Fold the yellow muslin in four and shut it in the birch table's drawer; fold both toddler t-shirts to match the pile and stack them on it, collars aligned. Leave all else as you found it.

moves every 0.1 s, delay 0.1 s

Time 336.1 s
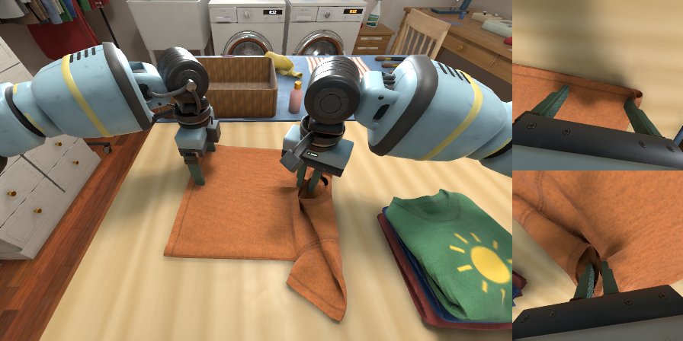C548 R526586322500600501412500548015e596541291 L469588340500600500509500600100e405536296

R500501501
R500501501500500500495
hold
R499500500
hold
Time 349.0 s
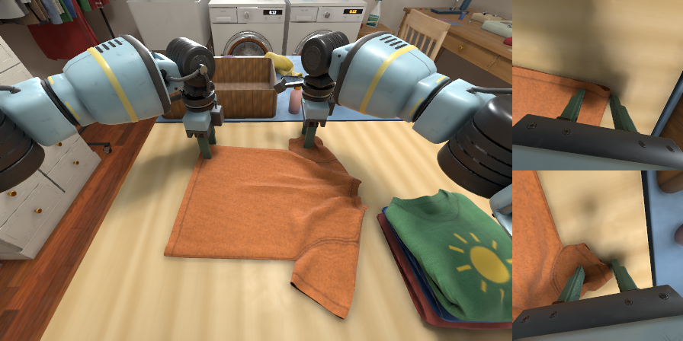C548 R534589364500600500508500600050e573538298 L469588354500600500508500600047e415537299

R500502497 L500503498
R500502497500500500491 L500503498500500500495
R500502498 L500503497
R500502498500500500495 L500503497500500500494
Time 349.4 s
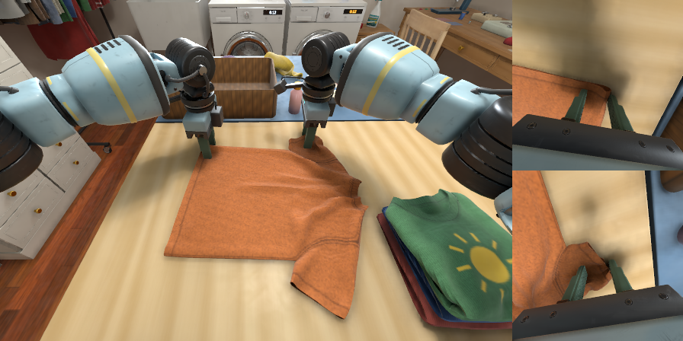C548 R534589363500600500508500600041e574538298 L469588353500600500508500600038e414537299

R500502497 L499503498
R500502498500500500495 L499503498501500500497
R500502498
R500502498500500500496 L499503498500500500495
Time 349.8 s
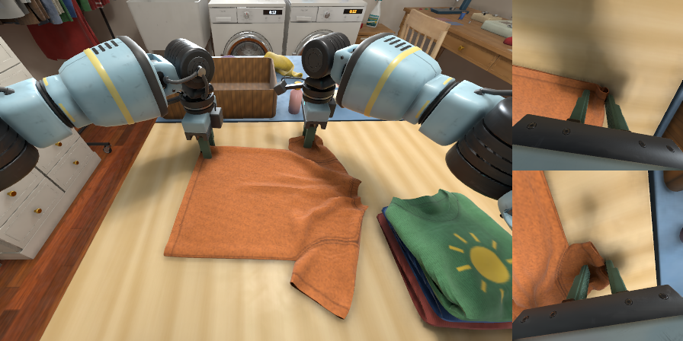C548 R534589362500600500508500600030e576538298 L469588352500600501508499600029e413537299

R499502497 L499503497
R499503498500500500495 L499503498500500500496
R499502497 L500503497
R500502498500500500496 L500503498500500501496
